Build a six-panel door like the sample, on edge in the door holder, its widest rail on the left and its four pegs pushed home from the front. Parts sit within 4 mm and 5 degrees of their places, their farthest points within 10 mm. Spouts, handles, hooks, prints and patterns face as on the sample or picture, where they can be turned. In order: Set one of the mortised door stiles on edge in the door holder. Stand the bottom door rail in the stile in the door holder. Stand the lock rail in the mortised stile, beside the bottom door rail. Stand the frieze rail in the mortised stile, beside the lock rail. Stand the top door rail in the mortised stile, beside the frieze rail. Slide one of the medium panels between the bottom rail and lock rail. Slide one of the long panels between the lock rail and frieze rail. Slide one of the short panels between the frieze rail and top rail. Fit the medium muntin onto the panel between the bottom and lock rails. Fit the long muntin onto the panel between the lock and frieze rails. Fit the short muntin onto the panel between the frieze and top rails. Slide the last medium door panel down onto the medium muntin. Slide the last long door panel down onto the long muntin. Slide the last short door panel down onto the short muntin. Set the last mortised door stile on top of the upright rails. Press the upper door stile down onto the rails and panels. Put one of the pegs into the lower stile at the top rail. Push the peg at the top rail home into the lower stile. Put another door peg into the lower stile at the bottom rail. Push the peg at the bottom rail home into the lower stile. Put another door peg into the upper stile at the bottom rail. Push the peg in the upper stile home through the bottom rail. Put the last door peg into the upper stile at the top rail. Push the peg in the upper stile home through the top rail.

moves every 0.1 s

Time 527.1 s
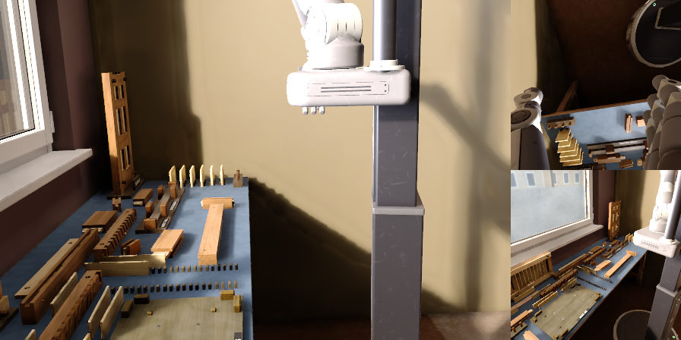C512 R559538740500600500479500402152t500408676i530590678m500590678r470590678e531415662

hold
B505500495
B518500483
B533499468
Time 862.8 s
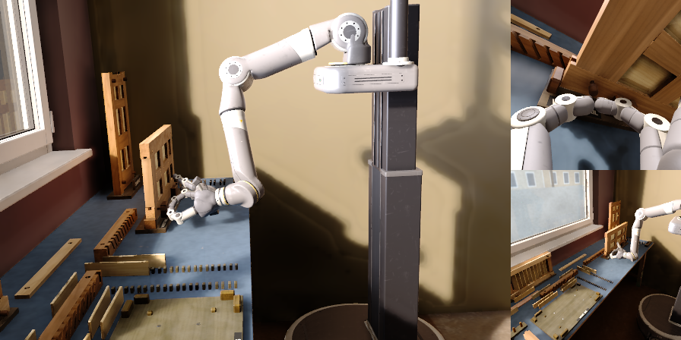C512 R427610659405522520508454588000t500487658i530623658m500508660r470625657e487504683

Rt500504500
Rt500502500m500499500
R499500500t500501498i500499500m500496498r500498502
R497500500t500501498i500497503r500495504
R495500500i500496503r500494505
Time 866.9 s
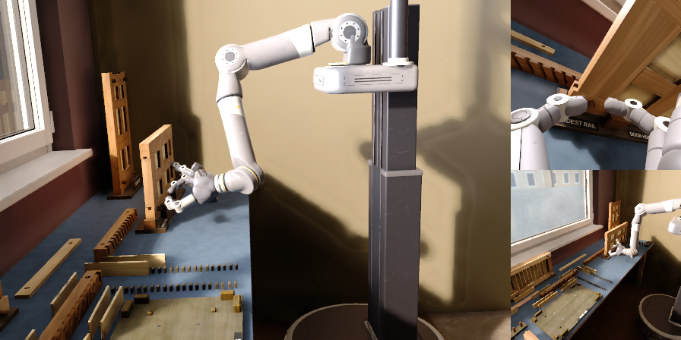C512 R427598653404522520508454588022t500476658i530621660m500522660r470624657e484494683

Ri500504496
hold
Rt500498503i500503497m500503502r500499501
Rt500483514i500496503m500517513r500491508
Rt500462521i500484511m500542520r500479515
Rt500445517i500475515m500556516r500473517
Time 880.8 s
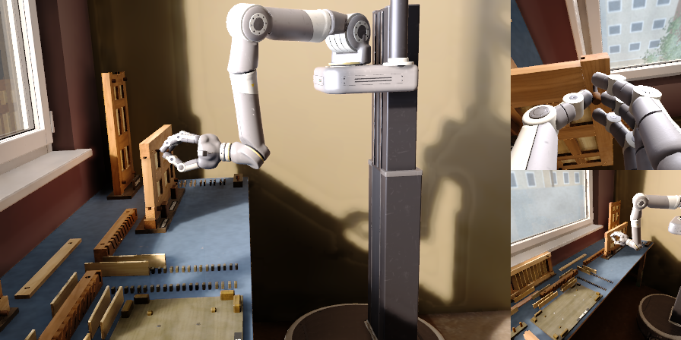C512 R431561657402496519507402516011t500483676i530503677m500517678r470506676e499467626

Rm500494498
hold
hold
R501500501
hold
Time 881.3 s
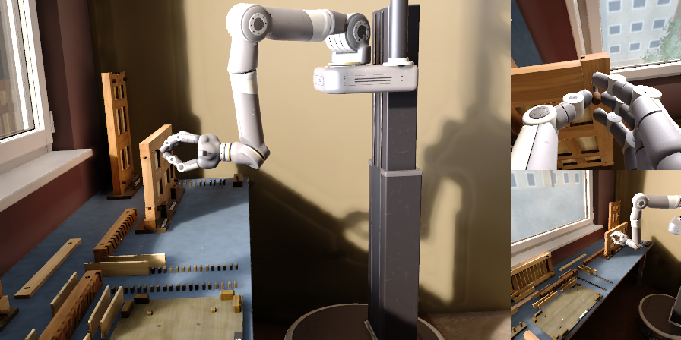C512 R431561657402496519507402516011t500483676i530503677m500517678r470507677e499467626

hold
hold
R498501501501499500500
R495501501
R494501502500499501500
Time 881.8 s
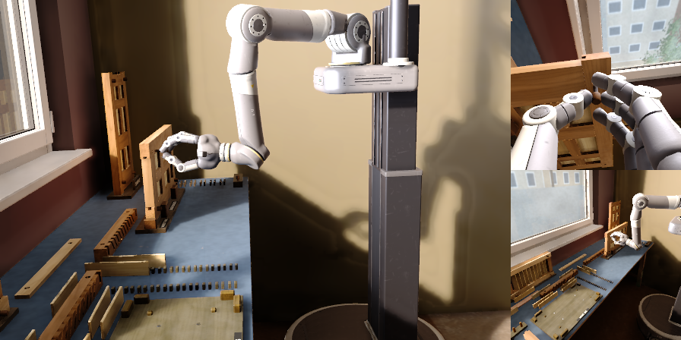C512 R430562657402496518507401515011t500483676i530503677m500517678r470507677e499467626

R494501501
R495501500500499500500
R496500500
R497500500
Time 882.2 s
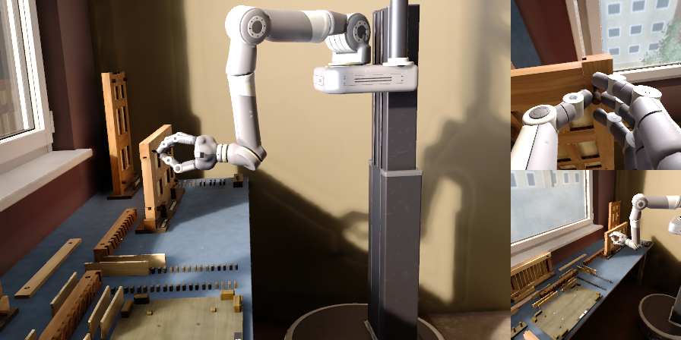C512 R428562658402495517507401516011t500483676i530503677m500517678r470507677e498468627

R497499500
hold
R498500500t500506498m500493498r500499500
Rt500504499m500494498
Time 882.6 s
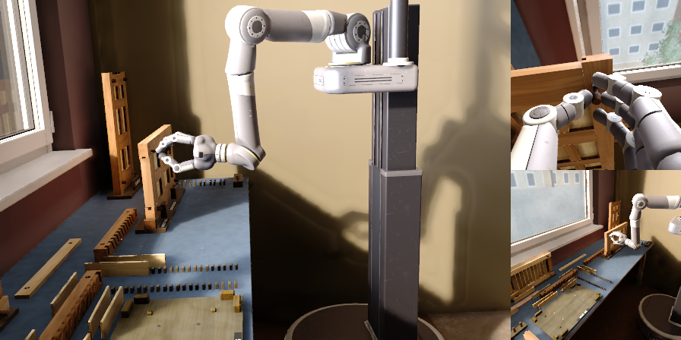C512 R427562657402495517507401516010t500483676i530503677m500517678r470506677e498468627

Rt500505498m500493498
Rt500504499m500494498
Rt500501499m500498499
Rt500499500i500501500m500501500r500501500
Rt500498500i500503500m500502500r500503500
Rt500496500i500504500m500503500r500505500
Rt500495500i500505500m500504500r500506500
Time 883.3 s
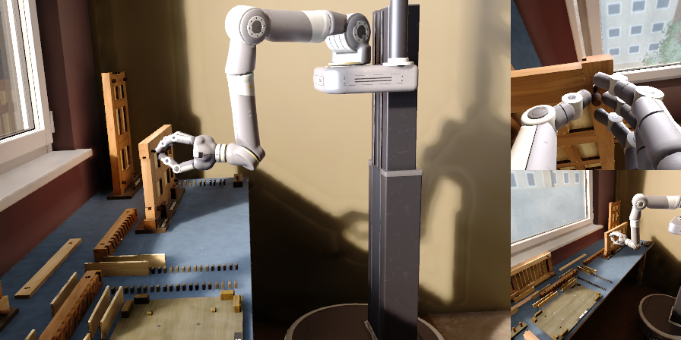C512 R427562657402495517507401516016t500481676i530505677m500520678r470509677e498468627

Rt500488500i500520501m500511500r500516501
Rt500482500i500520501m500518500r500518501
Rt500476500i500525501m500520500r500523501
Rt500473500i500525501m500523500r500526501
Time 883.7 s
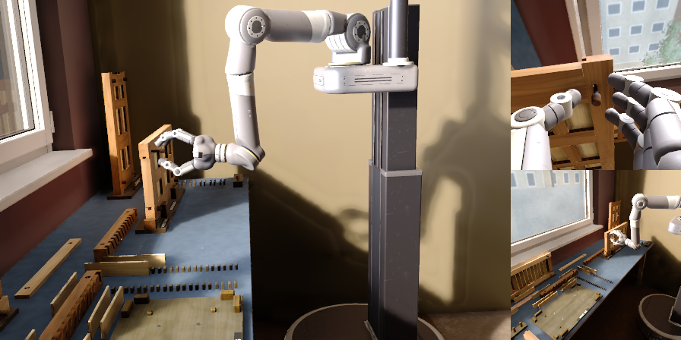C512 R427562657402495517507401516053t500462676i530528678m500538678r470530678e498468628

Rt500481500i500523501m500518500r500523501
Ri500519500m500510500r500517500
hold
hold
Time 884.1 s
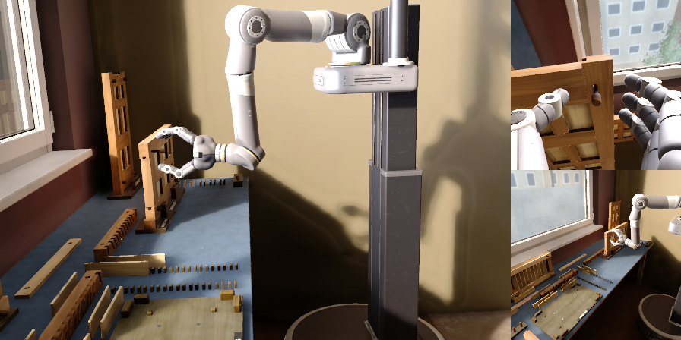C512 R427562657402495517507401516081t500447676i530550678m500551679r470550678e498468628

hold
hold
R502500500
R508500500
R514499500
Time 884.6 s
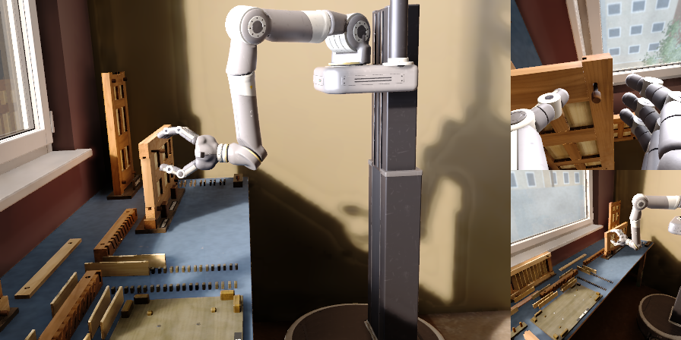C512 R429562657402496517507401516081t500447676i530551678m500551679r470551678e498468627

R517498500500500498500
R515496501500499495500e500486502
R508493501500498490500
R501489502500498486500
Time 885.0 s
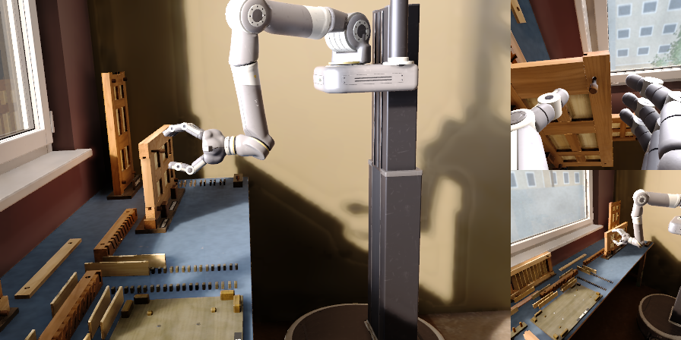C512 R434560658401507515496401515081t500447676i530551678m500551679r470551678e499461628

R499487501499497484500
R499486501499497482500
R499485501500497481500
R499485501500497481500
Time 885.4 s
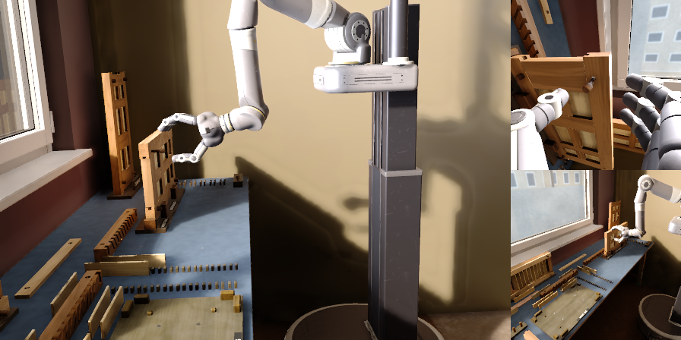C512 R434554658406533511469406514081t500447676i530551678m500551679r470551678e501437637

R498486501499497482500
R497487501499497482500
R495488501500497481500
R494488502500497481500
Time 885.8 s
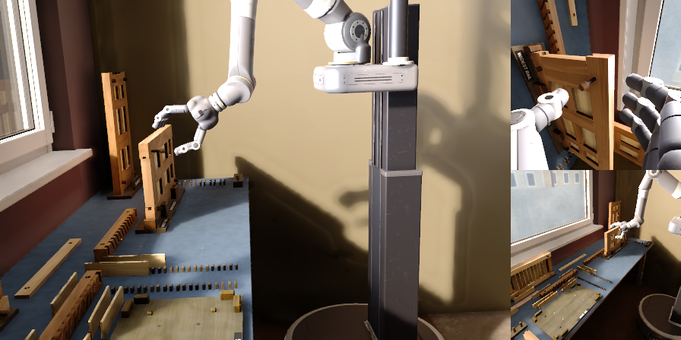C512 R432549658418557507444418511081t500447676i530551678m500551679r470551678e509415647

R493489501499497481500
R492491501499497481500
R490492501499497481500
R489492501499497481500
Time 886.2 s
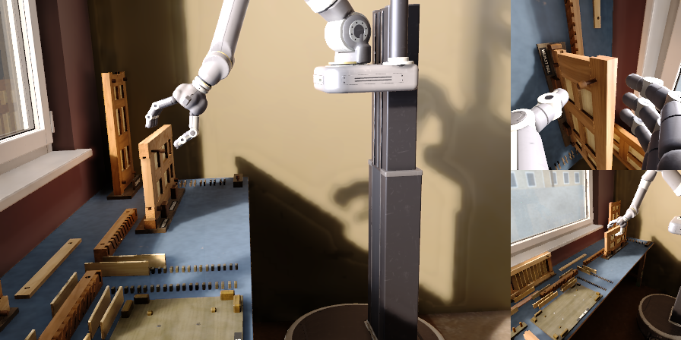C512 R428545658437578503423437508081t500447676i530551678m500551679r470551678e516404655

R488493501499497481500
R488494500499497481500
R488495500499497481500
R488497500500497481500
